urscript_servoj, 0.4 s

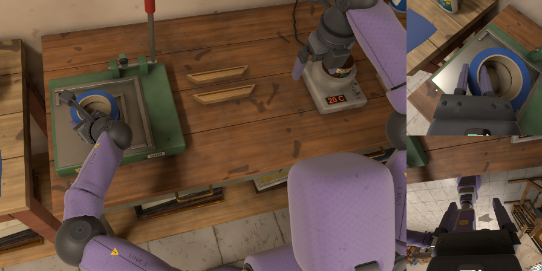R joints 148 11 -138 43 146 -109 19, 407 -135 341, 0 0 -100, 0 -100 0, 68. L joints 104 55 -107 85 39 -64 -96, 527 353 123, 65 49 -57, 60 -80 -1, 21. Torso joints 330. Camera 47 227 867, 44 -18 -88, -25 -96 7
servoj([2.5862, 0.1888, -2.4036, 0.7479, 2.5552, -1.9056, 0.3351]) # right
rq_move(0) # right
servoj([1.8110, 0.9671, -1.8711, 1.4865, 0.6872, -1.1196, -1.6754]) # left
rq_move(176) # left
set_torso([0.330])

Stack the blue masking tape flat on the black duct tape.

servoj([2.5849, 0.1877, -2.4036, 0.7459, 2.5552, -1.9062, 0.3347]) # right
servoj([1.7912, 0.9648, -1.8737, 1.4807, 0.6717, -1.1055, -1.6572]) # left
rq_move(255) # left
